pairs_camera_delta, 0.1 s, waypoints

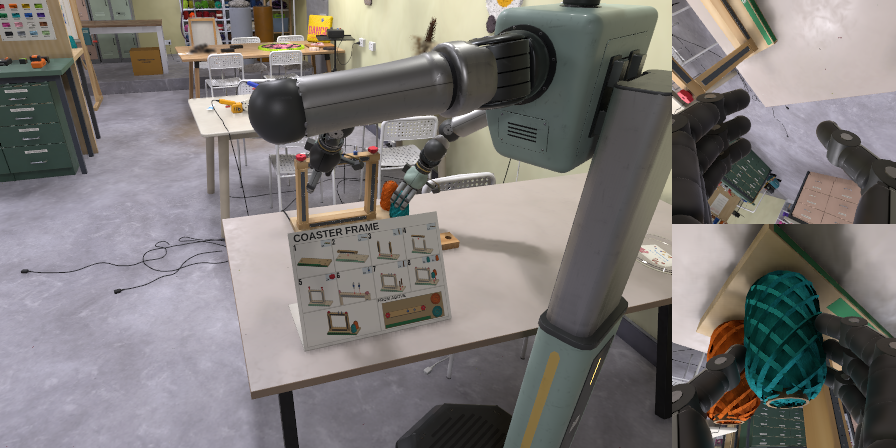R 241 -91 1688, -40 68 61, -45 43 -78, 58, tips 0 -38 145, 23 33 147, 0 38 147, -23 31 146. L -52 -121 1209, -25 45 86, -34 79 -51, 53, tips 0 36 145, 23 -35 146, 0 -35 146, -23 -35 147. Base. Camera 1594, 1 -87 -49

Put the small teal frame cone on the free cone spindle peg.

R: position x=+0 y=+1 z=+1 rotation rx=+0.4 ry=-0.1 rz=+0.3 grip=+2 thumb thumb_x=+0 thumb_y=+0 thumb_z=+0 index index_x=+0 index_y=+1 index_z=+0 middle middle_x=+0 middle_y=+0 middle_z=+0 ring ring_x=+0 ring_y=+1 ring_z=+0 | L: position x=+1 y=-1 z=+1 grip=+16 thumb thumb_x=+0 thumb_y=+8 thumb_z=+0 index index_x=+0 index_y=-7 index_z=+0 middle middle_x=+0 middle_y=-7 middle_z=+0 ring ring_x=+0 ring_y=-8 ring_z=+0 | base forward=+0 left=+1 turn_left=+0.1
